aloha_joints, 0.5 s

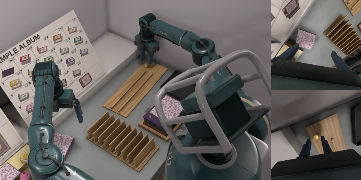R joints 97 39 -111 35 -73 85 -91, 599 -458 46, 1 1 -100, -100 8 -1, 34. L joints 102 13 -89 58 104 -103 -11, 545 77 154, -13 -3 -99, -84 -53 13, 110. Torso joints 271. Base. Camera -120 503 1037, 45 -55 -70, -77 -63 0
[1.774, 0.230, -1.545, 1.010, 1.819, -1.802, -0.193, 1.00, 1.699, 0.686, -1.930, 0.613, -1.277, 1.485, -1.590, 0.31, 0.271, 0.000, 0.000, 0.000]

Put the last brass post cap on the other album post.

[1.774, 0.229, -1.545, 1.010, 1.819, -1.802, -0.193, 1.00, 1.648, 0.681, -1.924, 0.600, -1.275, 1.442, -1.599, 0.31, 0.271, 0.000, 0.000, 0.000]
